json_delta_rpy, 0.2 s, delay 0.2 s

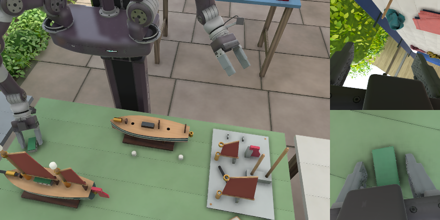R 444 -275 17, 54 25 -80, 42 -91 0, 63. L 211 564 405, 62 61 -50, -78 56 -29, 94. Base. Camera 921 431 1028, -60 -11 -79, -18 98 0

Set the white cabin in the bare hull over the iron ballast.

{"right": {"position": {"x": -0.3, "y": 0.1, "z": 0.3}, "grip": 0.32}}
